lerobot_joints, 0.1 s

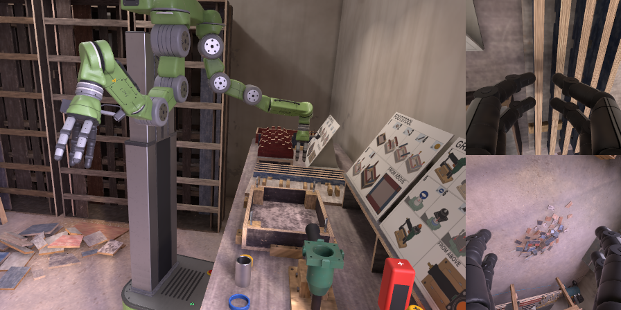R joints 88 -1 57 73 48 -131 19, 105 -722 338, 2 -42 -91, 51 -78 38, 126, tips 18 -74 147, 18 74 147, -18 74 147, -18 -74 147. L joints 28 15 44 24 42 -104 100, 530 395 92, 2 -17 -99, 11 -98 17, 20, tips 19 18 146, 18 -18 147, -18 -18 147, -18 18 146. Torso joints 828. Base. Camera 663 -1316 571, -27 92 -27, 95 30 4
{"right_j1.pos": 87.6, "right_j2.pos": -0.6, "right_j3.pos": 56.7, "right_j4.pos": 72.7, "right_j5.pos": 47.7, "right_j6.pos": -130.6, "right_j7.pos": 19.3, "right_grip.pos": 100, "right_thumb_x.pos": 18.4, "right_thumb_y.pos": -73.9, "right_thumb_z.pos": 146.7, "right_index_x.pos": 18.4, "right_index_y.pos": 73.7, "right_index_z.pos": 146.7, "right_middle_x.pos": -18.4, "right_middle_y.pos": 73.7, "right_middle_z.pos": 146.7, "right_ring_x.pos": -18.4, "right_ring_y.pos": -73.7, "right_ring_z.pos": 146.7, "left_j1.pos": 28.4, "left_j2.pos": 15.1, "left_j3.pos": 43.7, "left_j4.pos": 23.7, "left_j5.pos": 41.7, "left_j6.pos": -103.9, "left_j7.pos": 99.8, "left_grip.pos": 16, "left_thumb_x.pos": 18.6, "left_thumb_y.pos": 18.3, "left_thumb_z.pos": 146.4, "left_index_x.pos": 18.4, "left_index_y.pos": -17.8, "left_index_z.pos": 146.9, "left_middle_x.pos": -18.4, "left_middle_y.pos": -17.7, "left_middle_z.pos": 146.6, "left_ring_x.pos": -18.4, "left_ring_y.pos": 17.7, "left_ring_z.pos": 146.2, "t1.pos": 828.5, "forward.pos": 0.0, "left.pos": 0.0, "turn_left.pos": 0.0}

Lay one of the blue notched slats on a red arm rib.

{"right_j1.pos": 87.5, "right_j2.pos": -0.6, "right_j3.pos": 56.8, "right_j4.pos": 72.7, "right_j5.pos": 47.6, "right_j6.pos": -130.6, "right_j7.pos": 19.4, "right_grip.pos": 100, "right_thumb_x.pos": 18.4, "right_thumb_y.pos": -73.8, "right_thumb_z.pos": 146.7, "right_index_x.pos": 18.4, "right_index_y.pos": 73.6, "right_index_z.pos": 146.7, "right_middle_x.pos": -18.4, "right_middle_y.pos": 73.6, "right_middle_z.pos": 146.7, "right_ring_x.pos": -18.4, "right_ring_y.pos": -73.6, "right_ring_z.pos": 146.7, "left_j1.pos": 28.4, "left_j2.pos": 16.0, "left_j3.pos": 41.7, "left_j4.pos": 23.5, "left_j5.pos": 40.9, "left_j6.pos": -102.1, "left_j7.pos": 98.7, "left_grip.pos": 16, "left_thumb_x.pos": 18.6, "left_thumb_y.pos": 17.7, "left_thumb_z.pos": 146.5, "left_index_x.pos": 18.4, "left_index_y.pos": -17.7, "left_index_z.pos": 146.9, "left_middle_x.pos": -18.4, "left_middle_y.pos": -17.4, "left_middle_z.pos": 146.7, "left_ring_x.pos": -18.4, "left_ring_y.pos": 17.8, "left_ring_z.pos": 146.1, "t1.pos": 828.4, "forward.pos": -0.1, "left.pos": 0.0, "turn_left.pos": 0.0}
